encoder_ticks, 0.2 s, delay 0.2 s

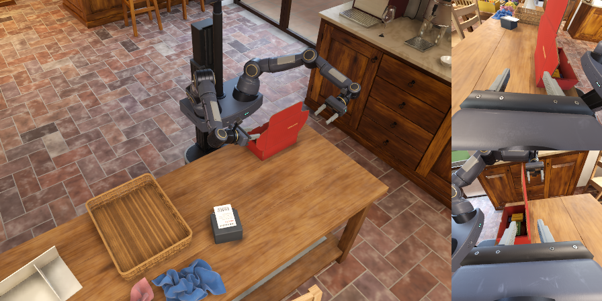R joints 2 42 -29 62 61 105 67, 556 -206 1003, -2 93 -37, 100 1 -5, 44. L joints 31 58 36 46 17 90 84, 613 208 932, -2 -93 -37, -100 0 5, 71. Torso joints 397. Base. Camera 1478 -1024 2112, -58 41 -71, 58 81 0
2071,2523,1717,2748,2744,3241,2806,44,2398,2713,2462,2568,2240,3077,2999,71,397,0,0,2048

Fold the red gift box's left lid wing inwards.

1986,2502,1736,2862,2744,3122,2775,31,2398,2713,2462,2568,2240,3077,2999,71,397,0,0,2048
